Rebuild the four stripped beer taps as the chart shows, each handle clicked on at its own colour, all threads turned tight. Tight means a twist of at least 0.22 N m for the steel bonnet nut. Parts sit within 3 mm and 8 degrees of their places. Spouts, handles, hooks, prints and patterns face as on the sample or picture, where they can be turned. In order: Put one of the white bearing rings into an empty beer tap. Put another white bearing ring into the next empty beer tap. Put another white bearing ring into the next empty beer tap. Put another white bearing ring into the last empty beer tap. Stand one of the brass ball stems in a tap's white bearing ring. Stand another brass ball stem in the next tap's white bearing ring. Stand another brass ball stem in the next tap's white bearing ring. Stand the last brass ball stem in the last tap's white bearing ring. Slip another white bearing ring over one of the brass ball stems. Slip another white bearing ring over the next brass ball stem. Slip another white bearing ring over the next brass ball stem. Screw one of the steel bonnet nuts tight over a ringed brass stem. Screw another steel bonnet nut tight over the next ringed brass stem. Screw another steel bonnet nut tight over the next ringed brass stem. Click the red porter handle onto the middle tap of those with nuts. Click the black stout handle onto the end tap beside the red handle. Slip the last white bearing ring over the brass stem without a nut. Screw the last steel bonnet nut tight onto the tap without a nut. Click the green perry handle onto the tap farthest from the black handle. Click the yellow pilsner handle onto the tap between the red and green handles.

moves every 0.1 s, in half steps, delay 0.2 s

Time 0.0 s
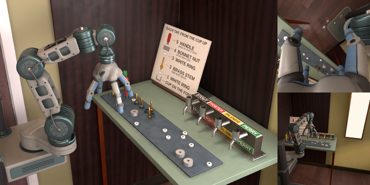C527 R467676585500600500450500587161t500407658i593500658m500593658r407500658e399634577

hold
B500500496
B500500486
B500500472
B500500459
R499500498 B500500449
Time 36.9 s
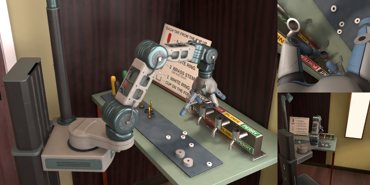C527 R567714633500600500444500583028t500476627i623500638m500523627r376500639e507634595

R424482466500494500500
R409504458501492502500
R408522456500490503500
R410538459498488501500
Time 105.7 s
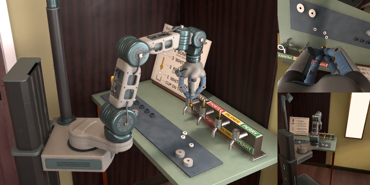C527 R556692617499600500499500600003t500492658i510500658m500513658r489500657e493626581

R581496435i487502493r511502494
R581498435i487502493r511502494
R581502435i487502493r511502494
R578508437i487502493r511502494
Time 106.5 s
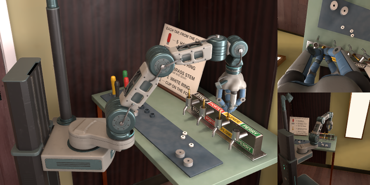C527 R589693589499600500499500600003t500492658i510500658m500513658r489500657e519637582

R516524487i487502493r511502494
R504516499i487502493r511502494
Ri487502493r511502494
Ri487502493r511502494
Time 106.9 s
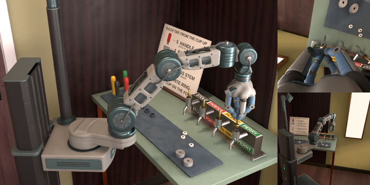C527 R594697585499600500499500600003t500491658i510500658m500513658r489500657e523640581

Ri487502493r511502494
Ri487502493r511502494
R500502500i487502493m501484491r511502494
R500504500i487502493r511502494
R500506500i487502493r511502494
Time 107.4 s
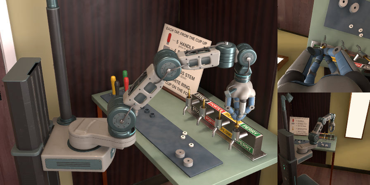C527 R594698586500600500499500600003t500491658i510500658m500513658r489500657e522640581

R500508500i487503493r511503494
R500510500i487503493r511503494
R500510500i487503493r511503494
R500508500i487503493m501483491r511503494
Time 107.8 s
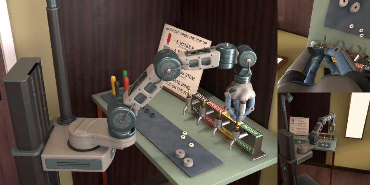C527 R594699586500600500499500600003t500491658i510500658m500513658r489500657e522640581

R500508500i487503493r511503494
R500510500i487503493r510503494
R500510500i487503493r510503494
R500510500i487503493r510503494
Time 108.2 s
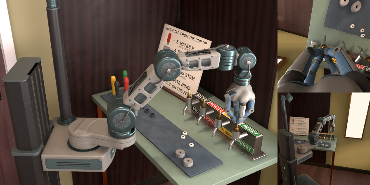C527 R594702586500600500499500600003t500491658i510500658m500513658r489500657e522640581

R500510500i487503493r510503495
R500510500i487503493m501483491r510503495
R500510500i487503493r510503495
R500510500i487503493r511503495
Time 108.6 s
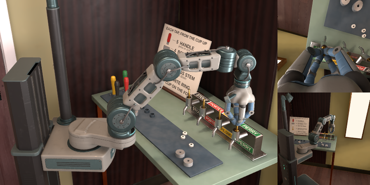C527 R594704586500600500499500600003t500491658i510500658m500513658r488500657e522640581

R500510500i487503492r511503494
R498508501i487503492r511503494
R500500500i487503493r510503494
Ri487503493r510503494
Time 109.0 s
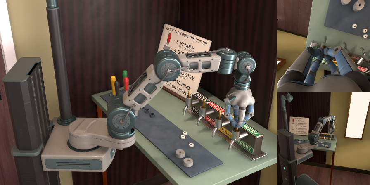C527 R594706585500600500499500600003t500491658i510500658m500513658r489500657e522640581

R500500500t500507496i487503493m501483490r510503494
Ri487503493m501483490r510503494
Ri487503493m501483490r510503495
Ri487503493r510503495
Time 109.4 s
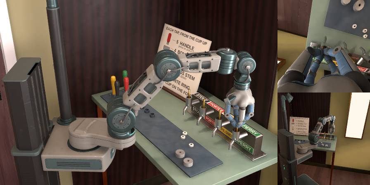C527 R594706586500600500499500600003t500491658i510500657m500513658r489500657e522640581

Ri487503493m501483491r510503495
Ri487503493m501483491r510503495
Rt500507497i488503494m501485492r509503495
Rt500503499i495501498m500493497r504501498
Rt500499500i501500500m500501500r499500500
Rt500497500i503500500m500503500r497500500
Rt500495500i504500500m500504500r495500500
Rt500491499i507500499m500506499r493500500
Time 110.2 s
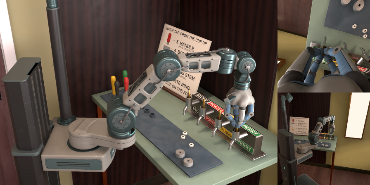C527 R594706586500600500499500600006t500490658i512500658m500515659r487500657e522640581

Rt500494499i505500499m500503499r495500500
Rm500501499r499500500
Ri501500500
Rm500499500
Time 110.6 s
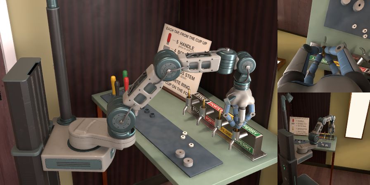C527 R594706586500600500499500600018t500482657i517500657m500519658r481500657e522640581

hold
R500496500
R500492500
R500486500
R500478500
R500472500
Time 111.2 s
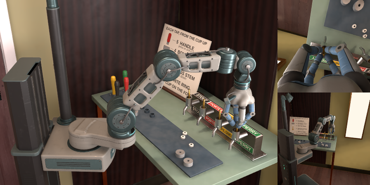C527 R594705586500600500499500600017t500482657i518500657m500518658r483500657e522640581

R498470501
R500472500
R500480500
R500490500
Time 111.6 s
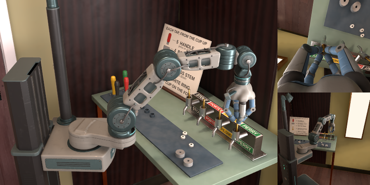C527 R594699586500600500499500600017t500482657i518500657m500518658r483500657e522639581

R500496500
hold
hold
Rt500499501i502500501m500501501r498500501
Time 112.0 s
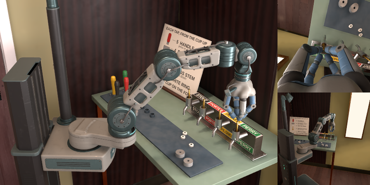C527 R594697586500600500499500600017t500482657i518500657m500518658r483500657e522640582

Rt500485505i515500505m500515505r485500505
Rt500459507i558500506m500541507r442500506
Rt500440503i582500495m500563503r417500495
Rt500441496i581500484m500563496r418500484
Rt500460493i560500475r440500475
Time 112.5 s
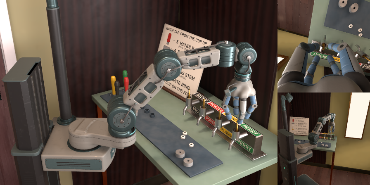C527 R594697586500600500499500600063t500457664i546500665m500539664r454500665e522640582

Rm500522493r467500480
Ri516500488r482500487
Ri508500493r493500494
Rt500508499m500493499r496500497
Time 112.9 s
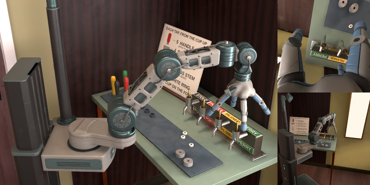C527 R594697586500600500499500600161t500407658i620500642m500592658r380500641e522640582

R500496500t500512500m500488500
R500490500m500488500
R497484503500498500500t500511500m500489500
R491482505500496500500t500511500m500489500e491486515
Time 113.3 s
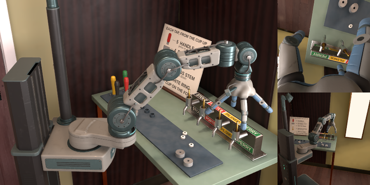C527 R594696586500600500499500600150t500416658i624500638m500585658r376500638e522640582

R485484510500494500500t500510500m500489500e484480521
R479486519500492500500t500510500m500489500e479478522
R472490523500490500500t500510500m500489500e472476523
R466494525500488500500t500510500m500489500e465474520
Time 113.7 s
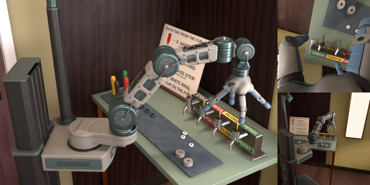C527 R591692588500600500494500600123t500429658i624500638m500571658r376500638e519636585

R463498530500486500500t500511500m500489500
R461500531500484500500t500511500m500489500
R460502530500484500500t500511500m500489500
R460504530501484502500t500512500m500488500
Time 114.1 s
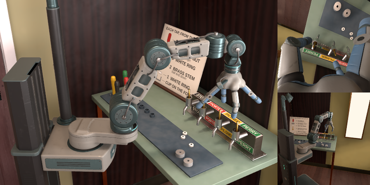C527 R584691593501600500486500599101t500441658i624500638m500560658r376500638e513632588

R463506530501484502500t500512491m500488494
R464508529498482501500t500513480m500488485
R464510529498482501500t500513472m500489479
R464510529500482500500t500511478m500488475
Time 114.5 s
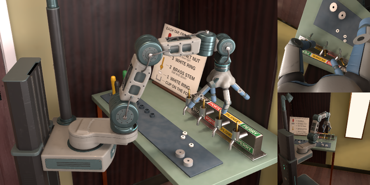C527 R576693600500600500474500596071t500456654i624500638m500546655r376500638e505628589

R465512526500484500500t500511487m500488481
R465514526501484502500t500510496m500489489
R467514526501482502500t500506499m500490496
R467516526500482500500t500504499m500500498
